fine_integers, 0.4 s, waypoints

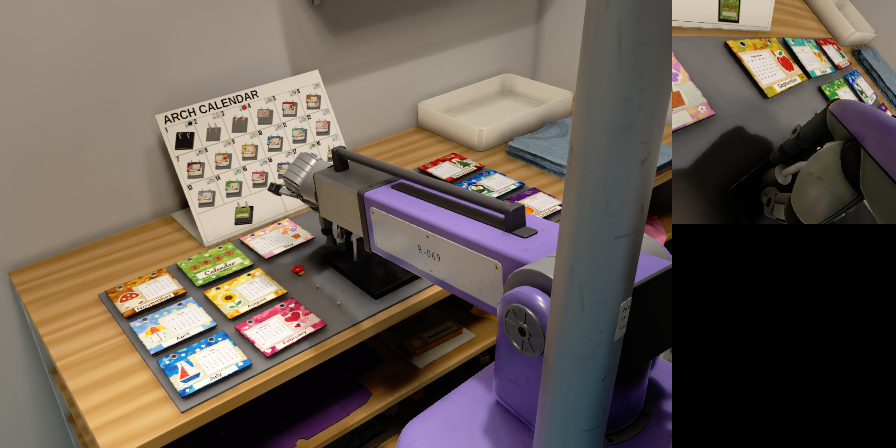R 696 -169 49, 0 1 -100, 33 -94 -1, 22, tips 14 29 122, 23 66 123, 7 66 123, -8 31 78, -18 32 68. Base. Camera -244 536 785, 69 -51 -51, -63 -78 -6
69633,-16943,4858,-30914,-5254,49,2196,1442,2932,12189,2318,6638,12321,662,6616,12314,-843,3094,7751,-1757,3184,6844,0,0,0

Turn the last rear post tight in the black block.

69356,-17075,4836,-26146,-17359,2,2209,1454,2923,12192,2319,6630,12321,664,6608,12316,-853,3098,7679,-1751,3229,6983,9,2,2
